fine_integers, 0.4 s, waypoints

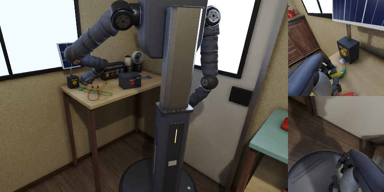R 161 -139 518, -16 61 -78, 27 -73 -63, 11, tips 18 29 106, 18 65 108, 6 43 74, -10 40 66, -22 39 59. L 486 433 836, 39 13 -91, 21 -98 -5, 0, tips 17 -35 105, 19 -57 108, 6 -45 62, -10 -42 56, -22 -42 51. Base. Camera -851 361 1319, 88 -25 -40, -25 -97 3
16136,-13854,51812,-24299,-4138,808,1055,1760,2874,10645,1771,6510,10757,609,4347,7436,-991,4017,6607,-2159,3922,5943,48594,43251,83588,-29708,-3009,-6201,34,1701,-3548,10510,1858,-5689,10753,638,-4474,6224,-1037,-4234,5585,-2189,-4165,5086,0,0,0

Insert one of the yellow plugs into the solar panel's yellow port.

16105,-13880,51813,-24303,-4136,813,1079,1762,2913,10669,1764,6521,10761,605,4349,7447,-993,4009,6535,-2139,3925,6016,46273,48125,83801,-28813,-5561,-5861,0,1898,-4679,9918,2109,-4494,10056,640,-4447,6284,-1059,-4270,5570,-2148,-4164,5085,-5,0,-1
